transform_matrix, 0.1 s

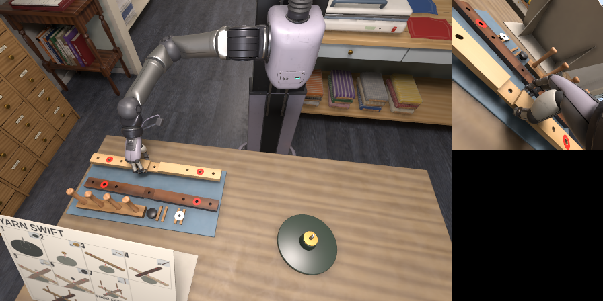R 374 -492 49, 1 8 -100, 99 -11 0, 29, tips 13 18 104, 21 60 105, 4 60 105, -9 35 48. Base. Camera 786 -155 756, -56 -7 -83, -6 100 -5
matrix: 0.109 0.994 0.006 0.374 0.991 -0.109 0.081 -0.492 0.081 -0.003 -0.997 0.049; gripper: 0.029; thumb: 0.013 0.018 0.104; index: 0.021 0.060 0.105; middle: 0.004 0.060 0.105; ring: -0.009 0.035 0.048
base: 0.000 0.000 0.000

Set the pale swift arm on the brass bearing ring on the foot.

matrix: 0.109 0.994 0.011 0.375 0.987 -0.109 0.118 -0.491 0.119 -0.002 -0.993 0.109; gripper: 0.014; thumb: 0.018 0.060 0.084; index: 0.018 0.036 0.096; middle: 0.004 0.039 0.096; ring: -0.009 0.036 0.047
